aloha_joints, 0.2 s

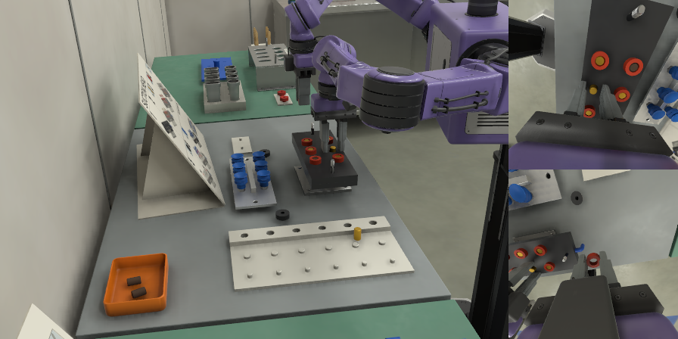R joints 124 28 66 106 -36 -91 83, 448 -62 147, 1 0 -100, 21 -98 0, 25. L joints 99 45 84 127 63 105 150, 374 106 88, 0 0 -100, 98 21 0, 28. Torso joints 724. Base. Camera 404 1249 595, 12 -89 -44, -99 -11 -5
[1.733, 0.792, 1.470, 2.212, 1.095, 1.833, 2.611, 0.29, 2.168, 0.482, 1.144, 1.843, -0.622, -1.589, 1.447, 0.27, 0.724, 0.000, 0.000, 0.000]

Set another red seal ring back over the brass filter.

[1.798, 0.811, 1.508, 2.211, 1.150, 1.894, 2.565, 0.29, 2.170, 0.467, 1.147, 1.843, -0.620, -1.583, 1.458, 0.20, 0.724, 0.000, 0.000, 0.000]
